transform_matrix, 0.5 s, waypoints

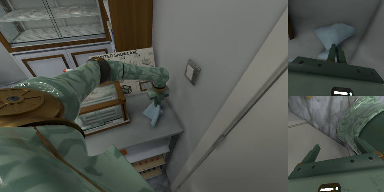R -9 -254 641, 1 0 -100, -32 95 -1, 110. L 508 354 942, 1 1 -100, 86 -51 0, 7. Base. Camera 86 57 1517, 51 49 -71, 69 -72 0
right matrix: -0.947 -0.322 0.011 -0.009 -0.322 0.947 -0.003 -0.254 -0.010 -0.006 -1.000 0.641; gripper: 0.110
left matrix: 0.507 0.862 0.011 0.508 0.862 -0.507 0.015 0.354 0.018 0.002 -1.000 0.942; gripper: 0.007
base: 0.000 0.000 0.000

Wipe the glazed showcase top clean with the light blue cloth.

left matrix: 0.503 0.864 -0.007 0.509 0.864 -0.503 0.005 0.352 0.000 -0.008 -1.000 1.070; gripper: 0.004
